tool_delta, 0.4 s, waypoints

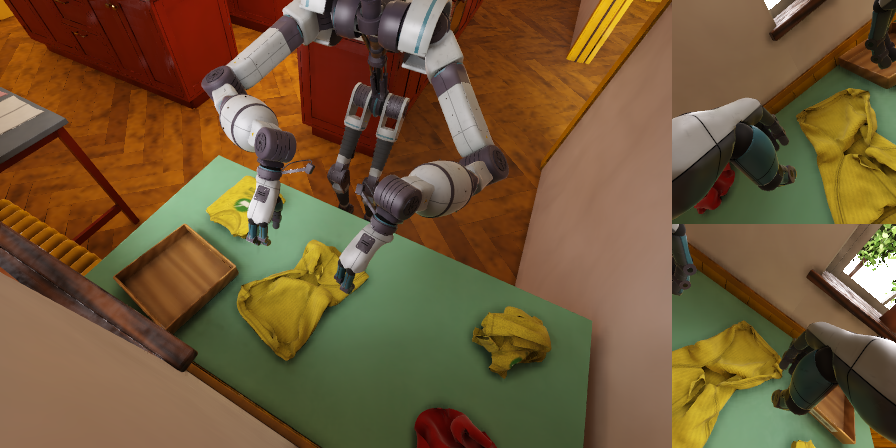R -171 774 514, -1 100 -2, -41 -3 -91, 40, tips 22 28 153, 30 88 155, 6 88 155. L 65 774 383, -1 100 -2, 60 3 80, 39, tips 22 -28 153, 30 -88 154, 6 -87 154. Base. Camera 974, 2 82 58, 100 -2 0

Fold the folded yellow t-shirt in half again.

R499492501503500500500t500500500i500500500m500500500 L500509501498500500501t500501500i500500500m500500500 B500500500
